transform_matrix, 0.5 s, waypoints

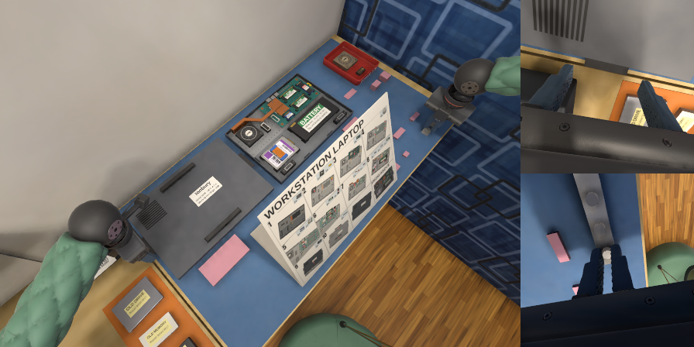R 396 -739 28, 0 0 -100, -100 1 0, 11. L 730 115 67, 0 0 -100, -100 0 0, 80. Base. Camera 401 -6 793, 31 -29 -90, -71 -70 -2
right matrix: -0.006 -1.000 -0.002 0.396 -1.000 0.006 0.003 -0.739 -0.003 0.002 -1.000 0.028; gripper: 0.011
left matrix: 0.000 -1.000 0.003 0.730 -1.000 0.000 0.000 0.115 0.000 -0.003 -1.000 0.067; gripper: 0.080
base: 0.000 0.000 0.000

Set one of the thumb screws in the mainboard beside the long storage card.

right matrix: 0.000 -1.000 0.005 0.396 -1.000 0.000 0.004 -0.739 -0.004 -0.005 -1.000 0.042; gripper: 0.000
left matrix: 0.001 -1.000 0.003 0.730 -1.000 -0.001 -0.006 0.115 0.006 -0.003 -1.000 0.067
